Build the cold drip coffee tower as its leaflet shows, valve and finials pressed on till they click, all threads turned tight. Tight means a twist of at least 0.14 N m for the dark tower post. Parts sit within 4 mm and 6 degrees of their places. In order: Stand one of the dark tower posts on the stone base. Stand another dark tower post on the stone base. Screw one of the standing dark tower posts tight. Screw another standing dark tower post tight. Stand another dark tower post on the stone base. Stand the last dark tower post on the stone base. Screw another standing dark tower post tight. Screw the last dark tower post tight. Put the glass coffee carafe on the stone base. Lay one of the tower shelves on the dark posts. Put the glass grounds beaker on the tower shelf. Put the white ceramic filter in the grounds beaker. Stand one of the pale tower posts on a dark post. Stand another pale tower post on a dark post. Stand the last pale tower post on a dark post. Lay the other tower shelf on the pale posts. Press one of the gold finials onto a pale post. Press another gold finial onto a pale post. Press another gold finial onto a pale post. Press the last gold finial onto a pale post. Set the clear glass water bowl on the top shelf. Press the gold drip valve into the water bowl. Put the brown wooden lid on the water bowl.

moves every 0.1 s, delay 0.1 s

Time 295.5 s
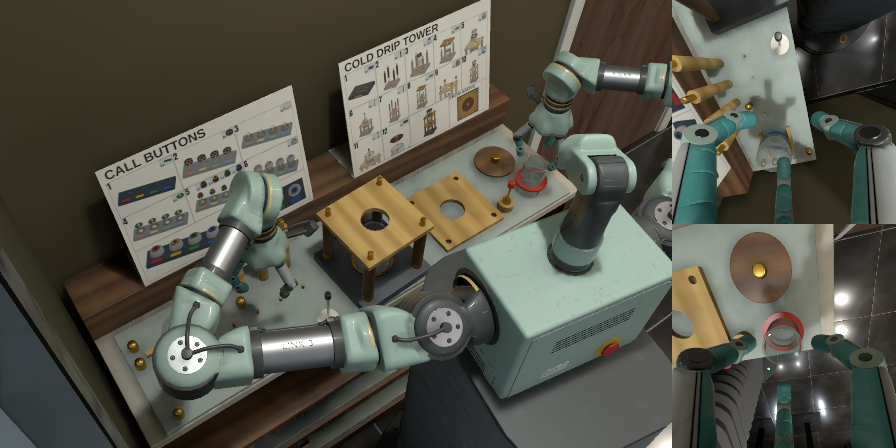C552 R621802535500600500599500488070t500456646i538522647m463522646e685732505 L469774430500600500576500435069t500543646i537479646m463478647e449727364

hold
hold
R501509499
R501520499500501500500
R501529499
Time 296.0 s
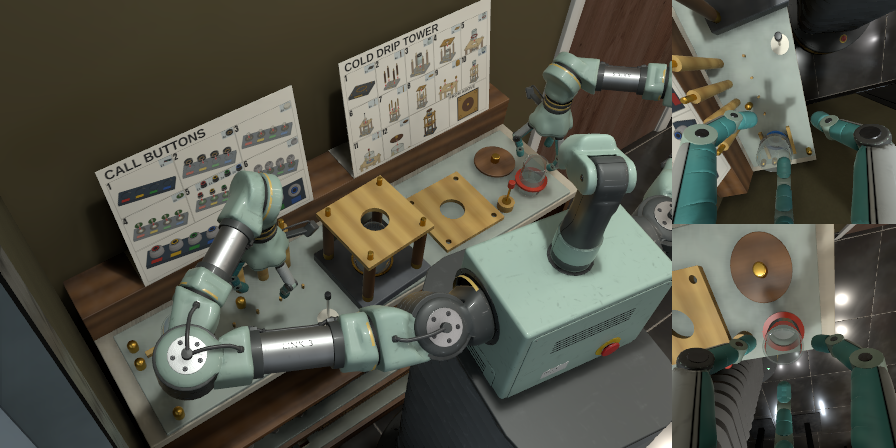C552 R621802535500600500599500488070t500456646i538522647m463522646e685732505 L469774430500600500576500435069t500543646i537479646m463478647e449727364

R500529500
R501521500
R501511499
hold
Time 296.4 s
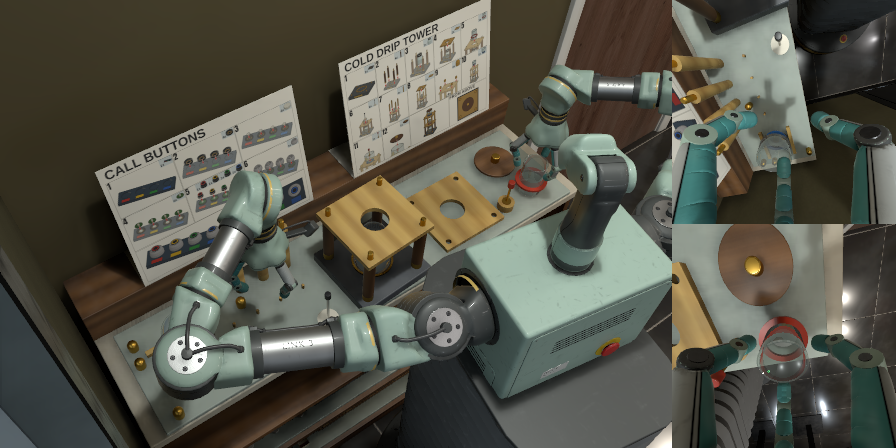C552 R621812535500600500599500487070t500456646i538522647m463522646e684737506 L469774430500600500576500435069t500543646i537479646m463478647e449727364

hold
hold
hold
Rt500508500i492496500m507496500
R500499500500499500500t500512500i489494500m510494500
